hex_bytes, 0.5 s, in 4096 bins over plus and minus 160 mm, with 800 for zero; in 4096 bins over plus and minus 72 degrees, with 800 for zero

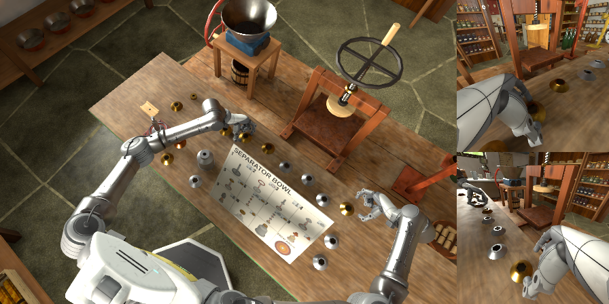R 524 1105 260, -50 87 3, 8 1 100, 38, tips 13 13 128, 16 88 128, 7 47 80, -11 44 71. L 84 1147 593, 25 87 -43, -84 -3 -55, 30, tips 14 -18 125, 17 -83 124, 7 -47 77, -11 -44 69. Base. Camera 1155, 0 91 41, 100 0 0

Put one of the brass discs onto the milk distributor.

8058007FF800800800A1880080080080080080080080080080080080079BA1E50D83E8007A5D958007DE7E38038187F18007FE7BA8007F27B8800800800
